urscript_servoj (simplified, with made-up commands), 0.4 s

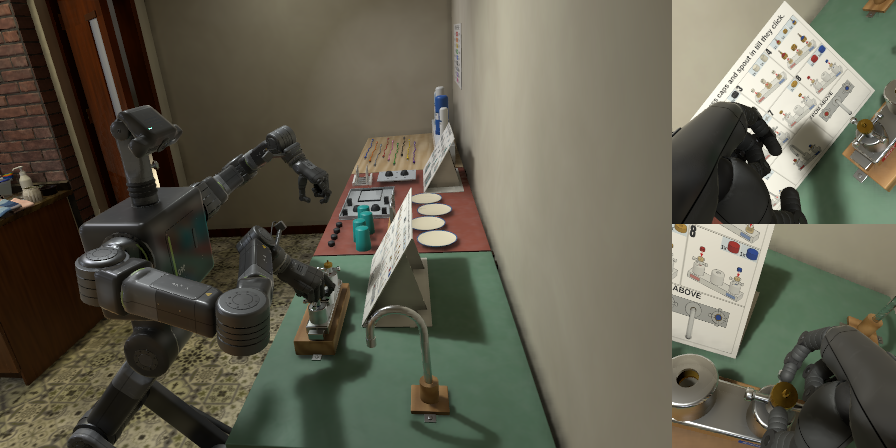R joints 82 17 -89 125 41 -96 118, 378 52 135, 4 29 -96, 99 -15 0, 14, tips 18 26 107, 22 66 109, 6 45 62, -10 43 56, -22 41 51. L joints 123 93 -91 129 -83 79 -161, 339 339 292, 0 0 -100, -94 34 0, 19, tips 17 -23 107, 17 -71 108, 7 -43 74, -10 -40 66, -21 -39 60. Torso joints 296. Base. Camera 664 -970 747, -19 91 -36, 98 16 -11
right: servoj([1.4303, 0.2966, -1.5486, 2.1768, 0.7088, -1.6751, 2.0592])
right: rq_move(218)
right: set_thumb([0.018, 0.026, 0.107])
right: set_index([0.022, 0.066, 0.109])
right: set_middle([0.006, 0.045, 0.062])
right: set_ring([-0.010, 0.043, 0.056])
right: set_little([-0.022, 0.041, 0.051])
left: servoj([2.1541, 1.6151, -1.5806, 2.2534, -1.4525, 1.3812, -2.8036])
left: rq_move(203)
left: set_thumb([0.017, -0.023, 0.107])
left: set_index([0.017, -0.071, 0.108])
left: set_middle([0.007, -0.043, 0.074])
left: set_ring([-0.010, -0.040, 0.066])
left: set_little([-0.021, -0.039, 0.060])
set_torso([0.296])
set_base([0.000, 0.000, 0.0000])

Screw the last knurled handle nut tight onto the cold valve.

right: rq_move(204)
right: set_thumb([0.017, 0.023, 0.107])
right: set_index([0.019, 0.071, 0.108])
right: set_middle([0.006, 0.044, 0.072])
right: set_ring([-0.010, 0.042, 0.062])
right: set_little([-0.022, 0.039, 0.056])
left: rq_move(204)
left: set_ring([-0.010, -0.041, 0.066])
